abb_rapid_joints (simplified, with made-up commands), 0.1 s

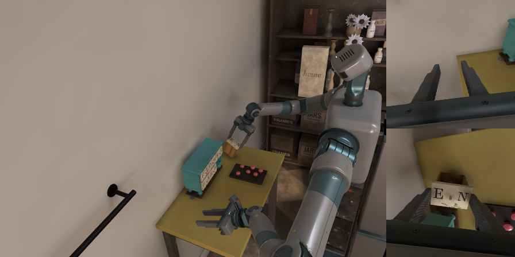R joints 40 45 -47 107 46 -79 -31, 654 -272 117, 42 12 -90, -89 25 -38, 87. L joints 22 89 -64 139 -21 -52 -77, 512 428 231, 90 0 -43, 0 -100 0, 48. Torso joints 870. Base. Camera 54 1116 1199, 46 -71 -53, -87 -48 -11
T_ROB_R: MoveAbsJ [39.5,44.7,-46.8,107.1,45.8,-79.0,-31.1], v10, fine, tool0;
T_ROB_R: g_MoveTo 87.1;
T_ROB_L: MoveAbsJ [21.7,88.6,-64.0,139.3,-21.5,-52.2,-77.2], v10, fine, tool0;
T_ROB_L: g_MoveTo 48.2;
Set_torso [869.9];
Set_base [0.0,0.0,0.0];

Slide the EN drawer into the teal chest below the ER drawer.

T_ROB_R: MoveAbsJ [30.5,50.7,-50.8,119.9,26.4,-65.6,-38.0], v600, fine, tool0;
T_ROB_R: g_MoveTo 77.2;
T_ROB_L: MoveAbsJ [21.7,88.5,-64.0,139.2,-21.3,-52.2,-77.4], v10, fine, tool0;
Set_base [0.1,0.0,0.0];
